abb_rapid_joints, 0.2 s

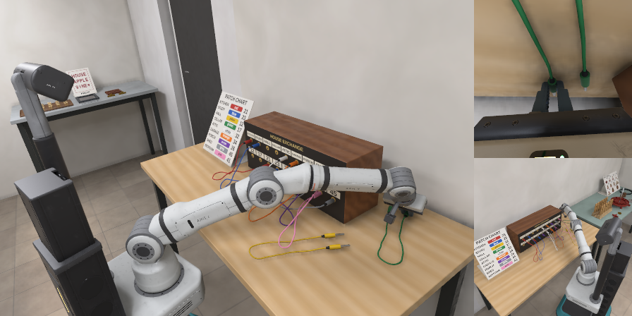R joints 48 62 36 32 59 -60, 692 -549 16, 60 1 -80, -1 100 1, 12. Torso joints 290. Base. Camera -279 -789 682, 62 65 -43, 68 -72 -11
MoveAbsJ [48.0,62.4,36.2,31.9,59.4,-59.8], vmax, fine, tool0;
g_MoveTo 12.4;
Set_torso [290.0];
Set_base [0.0,0.0,0.0];

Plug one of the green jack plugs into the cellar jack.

MoveAbsJ [48.5,60.2,39.2,32.4,59.0,-60.9], vmax, fine, tool0;
g_MoveTo 0.0;
Set_base [0.1,0.0,0.0];
